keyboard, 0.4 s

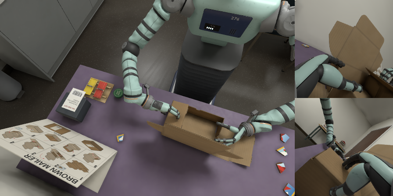R 65 756 251, 47 86 -21, 78 -51 -36, 59, tips 13 3 104, 18 75 105, 4 75 105. L 268 775 174, -95 12 30, 32 17 93, 66, tips 25 -6 107, 18 -83 106, 9 -87 105. Base. Camera 850, -5 91 41, 100 6 0

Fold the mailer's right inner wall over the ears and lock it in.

R> d6 f12 s3 j1 L> z6
